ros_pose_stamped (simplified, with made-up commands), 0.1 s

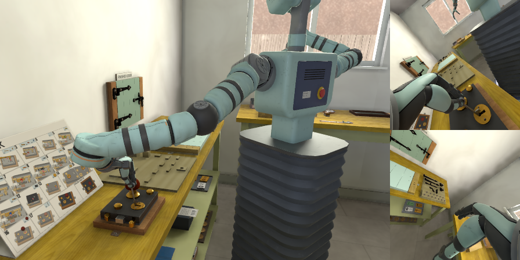R 365 -423 416, 0 0 -100, 100 0 0, 81, tips 13 -10 103, 18 89 104, 3 90 105. L 61 654 110, 1 -28 -96, -69 69 -21, 0, tips 12 -34 104, 20 -41 105, 6 -43 106. Base. Camera -631 953 478, 77 -59 -27, -60 -80 2
right_pose: {position: {x: 0.3654, y: -0.4230, z: 0.4161}, orientation: {x: -0.707, y: -0.707, z: 0.001, w: 0.002}}
right_gripper: {position: 0.0806}
right_thumb: {thumb_x: 0.0126, thumb_y: -0.0103, thumb_z: 0.1033}
right_index: {index_x: 0.0178, index_y: 0.0890, index_z: 0.1043}
right_middle: {middle_x: 0.0034, middle_y: 0.0896, middle_z: 0.1053}
left_pose: {position: {x: 0.0611, y: 0.6540, z: 0.1097}, orientation: {x: 0.369, y: -0.919, z: 0.133, w: 0.048}}
left_gripper: {position: 0.0000}
left_thumb: {thumb_x: 0.0122, thumb_y: -0.0337, thumb_z: 0.1040}
left_index: {index_x: 0.0205, index_y: -0.0410, index_z: 0.1052}
left_middle: {middle_x: 0.0060, middle_y: -0.0427, middle_z: 0.1057}
base: {forward: 0.0000, left: 0.0000, turn_left: 0.000}

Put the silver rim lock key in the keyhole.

right_pose: {position: {x: 0.3653, y: -0.4231, z: 0.4159}, orientation: {x: -0.707, y: -0.707, z: 0.001, w: 0.003}}
left_pose: {position: {x: 0.0613, y: 0.6533, z: 0.1041}, orientation: {x: 0.369, y: -0.919, z: 0.132, w: 0.049}}
left_thumb: {thumb_x: 0.0125, thumb_y: -0.0413, thumb_z: 0.1014}
left_index: {index_x: 0.0186, index_y: -0.0370, index_z: 0.1039}
left_middle: {middle_x: 0.0049, middle_y: -0.0387, middle_z: 0.1034}
base: {forward: -0.0001, left: -0.0002, turn_left: 0.000}
